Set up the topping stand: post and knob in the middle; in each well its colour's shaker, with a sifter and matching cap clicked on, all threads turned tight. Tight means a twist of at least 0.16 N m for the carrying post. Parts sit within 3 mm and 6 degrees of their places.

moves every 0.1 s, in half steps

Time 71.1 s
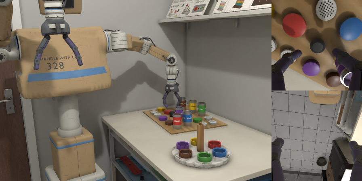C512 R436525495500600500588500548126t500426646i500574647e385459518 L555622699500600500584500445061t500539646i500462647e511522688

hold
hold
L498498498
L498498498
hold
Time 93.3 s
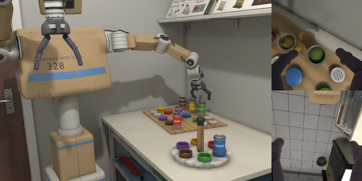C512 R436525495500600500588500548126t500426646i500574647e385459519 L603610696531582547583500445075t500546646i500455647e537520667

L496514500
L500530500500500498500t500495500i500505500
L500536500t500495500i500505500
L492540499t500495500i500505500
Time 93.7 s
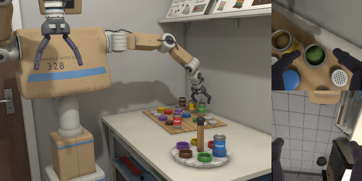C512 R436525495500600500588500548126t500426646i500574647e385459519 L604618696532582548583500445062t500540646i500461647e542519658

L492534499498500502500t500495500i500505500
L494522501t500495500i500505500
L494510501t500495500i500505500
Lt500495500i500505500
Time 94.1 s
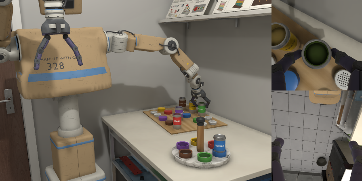C512 R436525495500600500588500548126t500426646i500574647e385459519 L603623696531582547583500445051t500533646i500466647e545523651

Lt500495500i500505500
Lt500495500i500505500
L496494500t500495500i500505500
Lt500497499i500505499
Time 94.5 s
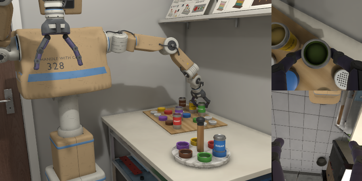C512 R436525495500600500588500548126t500426646i500574647e385459519 L603623696531582547583500445044t500530646i500469647e545523652

Lt500493498i500512497
Lt500488496i500520494
Lt500487496i500520494
Lt500486496i500520494
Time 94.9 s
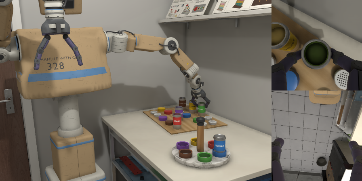C512 R436525495500600500588500548126t500426646i500574647e385459519 L603623696531583547583500445042t500529646i500471646e545523652

L496494498
hold
hold
hold
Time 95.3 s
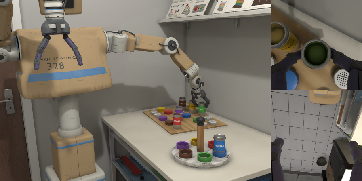C512 R436525495500600500588500548126t500426646i500574647e385459519 L603623696531582547583500445042t500529646i500471646e545523652

L496472500
L495450495500502500500
Re506502503 L489434474500506500500e470462563
L488420452500510500500
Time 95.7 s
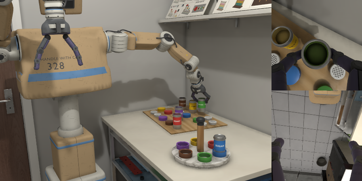C512 R436525495500600500588500548126t500426646i500574647e385459519 L603612692533582546581500442042t500529646i500471646e540517662

L490426430500512500500
L491448410500512500500
L492466396502512500500
L492478396500510500500
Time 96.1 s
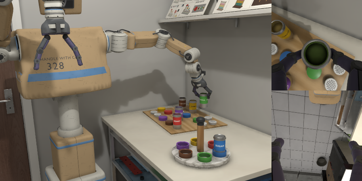C512 R436525495500600500588500548126t500426646i500574647e385459519 L601602672537582543576500434042t500529646i500471646e537513667

L491486394500510502500
L489488396500512500500
L487490394500512500500
L487488392500512500500
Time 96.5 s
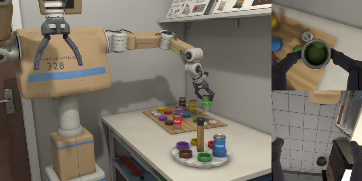C512 R436525495500600500588500548126t500426646i500574647e385459519 L600600649541582539569500428042t500529646i500471646e542514659

L489488394500510500500
L489490392500510500500
L489490396500512500500
Re508502503 L489490394500512502500e524498418
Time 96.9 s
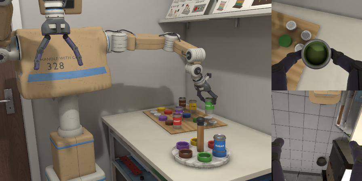C512 R436525495500600500588500548126t500426646i500574647e385459519 L598599628544582536564500423042t500529646i500471646e548517645

L489488396500512502500e521486410
L491484396500512498500e515482407
L488488398500510500500e508486404
L489488396500510500500e504484400
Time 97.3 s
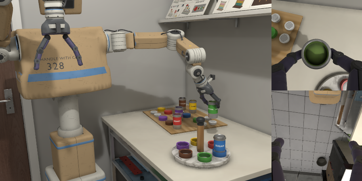C512 R436525495500600500588500548126t500426646i500574647e385459519 L596597602547583532556500417042t500529646i500471646e551514626

L489488396500512500500e492482402
L489486394500514500500e486480400
L489486396500512500500e479490405
L486486398498512500500e477502409
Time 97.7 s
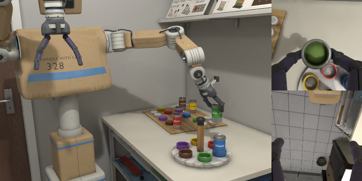C512 R436525495500600500588500548126t500426646i500574647e385459519 L594595578549582528548501412042t500529646i500471646e548510605

L482488397498512500500e468502412
L478488399500512500500
L470488398500512500500
L460488402498512498500
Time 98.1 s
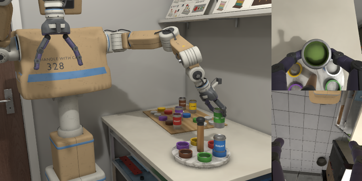C512 R436525495500600500588500548126t500426646i500574647e385459519 L590593555551583523540501409042t500529646i500471646e540511586

L446488411498512498500
L435490422500512500500
L426504432500512500500
L422524442498512500500
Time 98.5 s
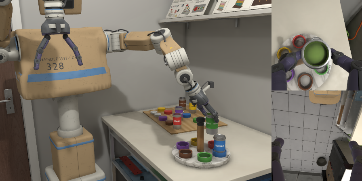C512 R436525495500600500588500548126t500426646i500574647e385459519 L576594538553583518532500405042t500529646i500471646e530513573

L436554460498512500500
L459576475500512500500
L477576489500510500500
L490558499
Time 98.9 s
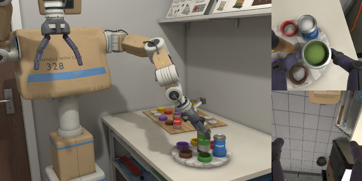C512 R436525495500600500588500548126t500426646i500574647e385459519 L568610533554583514525500403042t500529646i500471646e523522567

L498528504
L496506503500502500500
hold
hold
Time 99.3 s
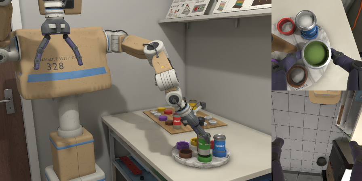C512 R436525495500600500588500548126t500426646i500574647e385459519 L568613533555583514524500403042t500529646i500471646e522525567

hold
hold
L497496506
hold
hold
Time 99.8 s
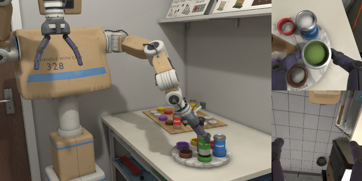C512 R436525495500600500588500548126t500426646i500574647e385459519 L568613533555583514524500403042t500529646i500471646e523525567

L498494504
hold
hold
L496498503
L498502504
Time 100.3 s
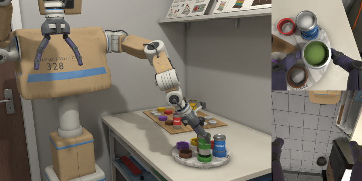C512 R436525495500600500588500548126t500426646i500574647e385459519 L568613533554583514524500403042t500529646i500471646e523525567

L498506504
L496506503
L496506503
L496506503
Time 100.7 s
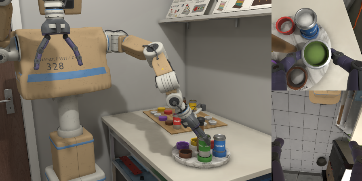C512 R436525495500600500588500548126t500426646i500574647e385459519 L568615533554583514524501403042t500529646i500471646e522527567

L496506503
L498506504
L498508504
L496506503
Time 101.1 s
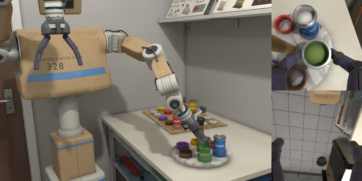C512 R436525495500600500588500548126t500426646i500574647e385459519 L568618533554583514524500403042t500529646i500471646e520530567

L496506503
L496506503
L496504503
hold
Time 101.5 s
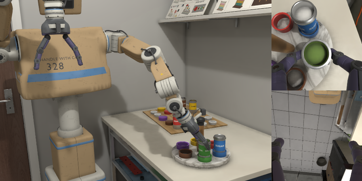C512 R436525495500600500588500548126t500426646i500574647e385459519 L568620533555583514524500403042t500529646i500471646e519531566

hold
Lt500489497i500517496
Lt500495499i500507499
L498494504t500501500i500499500
L498488504t500503500i500497500
L498468504t500505500i500496500
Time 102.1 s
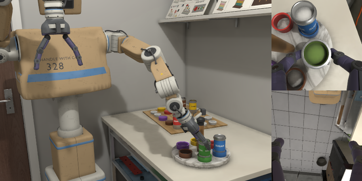C512 R436525495500600500588500548126t500426646i500574647e385459519 L568620533555583514524500403046t500531646i500468646e520531566

L495450507t500515500i500486500
L483444522t500516500i500484500
L471446541t500511500i500488500
L460460564500500504500i500496500e551450545
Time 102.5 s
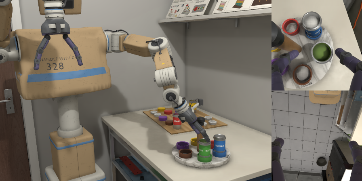C512 R436525495500600500588500548126t500426646i500574647e385459519 L566610536555583513524500403073t500545646i500456647e528521572

L452480583499500508500t500500501e547450546
L456492593499500510500t500499500i500501500e543454548
Re504500498 L466496601501500512500e541466557
L475496602501500512500e542480568
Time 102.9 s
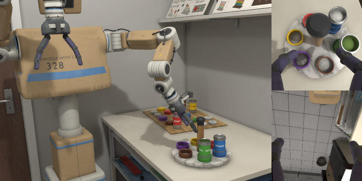C512 R436525495500600500588500548126t500426646i500574647e385459519 L557606556550586510522499402075t500546646i500454647e539511584

L483498607501500510500
L491496606499500510500
L493496608499500510500
L495496604501500510500
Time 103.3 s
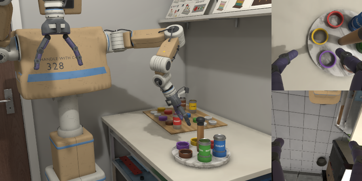C512 R436525495500600500588500548126t500426646i500574647e385459519 L555606579543590509521499402075t500546646i500454647e548509604

L498496602501500510500
L500496601499500510500
L500496603499500510500
L498498602499500510500
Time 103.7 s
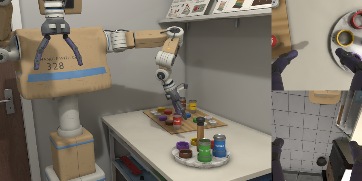C512 R436525495500600500588500548126t500426646i500574647e385459519 L555606598537592508521500402075t500546646i500454647e550512634

L496498602499500510500
L498498600499500508500e438534648
Re508504499 L497498604499502508500e421514635
L499500605499502508500e418488613
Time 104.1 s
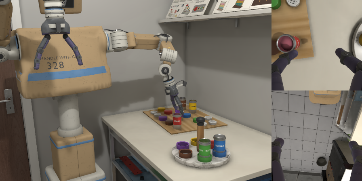C512 R436525495500600500588500548126t500426646i500574647e385459518 L555607623529595506520500402075t500546646i500454647e537518667

L502502601499500508500e416488593
L502510579499500506500
L499516556
L496510530
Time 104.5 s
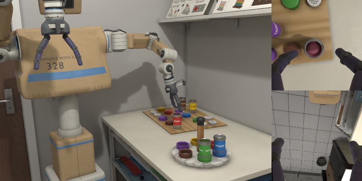C512 R436525495500600500588500548126t500426646i500574647e385459518 L556609641525597505520500402075t500546646i500454647e522516682

L497502510500500500500
hold
hold
hold
hold
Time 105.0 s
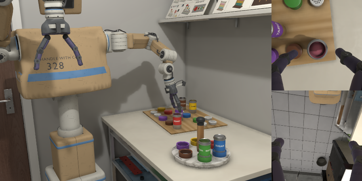C512 R436525495500600500588500548126t500426646i500574647e386459518 L556610642525597505520500402075t500546646i500454647e521516682

hold
L496498498
hold
hold
hold
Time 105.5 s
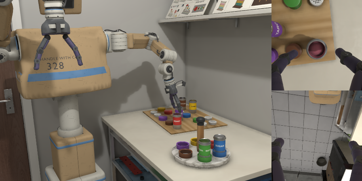C512 R436525495500600500588500548126t500426646i500574647e385459518 L555610642525597505520500402075t500546646i500454647e522516682

L498516500t500495500i500505500
L500536500498500500500
L500542502t500495500i500505500e507516491
L498540502t500495500i500505500e507518493
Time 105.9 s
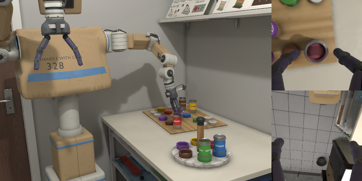C512 R436525495500600500588500548126t500426646i500574647e386459519 L556617642524597505520500402066t500541646i500458647e523518681

L496532502t500495500i500505500e507514491
L496522502t500495500i500505500e507508493
L496508502t500495500i500505500e502504498
Lt500495500i500505500
